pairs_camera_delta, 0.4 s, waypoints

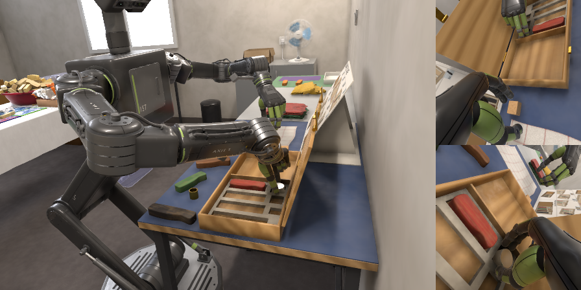R 155 105 805, 33 86 39, 12 -45 88, 34, tips 15 22 124, 24 70 125, 6 72 126, -10 42 58, -22 41 53. L 183 -72 1058, 11 92 38, -33 -33 89, 45, tips 15 -17 124, 24 -77 125, 6 -77 125, -10 -40 66, -21 -39 60. Base. Camera 446, -9 -92 -37

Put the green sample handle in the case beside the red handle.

R: position x=-2 y=-13 z=-5 rotation rx=+0.0 ry=-0.3 rz=+0.0 grip=+1 thumb thumb_x=-1 thumb_y=-1 thumb_z=+0 index index_x=+0 index_y=+1 index_z=+0 middle middle_x=+0 middle_y=+1 middle_z=+0 ring ring_x=+0 ring_y=-1 ring_z=+3 little little_x=+0 little_y=-1 little_z=+2 | L: position x=+0 y=+0 z=+0 grip=+1 thumb thumb_x=+0 thumb_y=+0 thumb_z=+0 index index_x=+0 index_y=+0 index_z=+0 ring ring_x=+0 ring_y=+0 ring_z=+0 little little_x=+0 little_y=+0 little_z=+0 | base forward=+0 left=+0 turn_left=+0.0
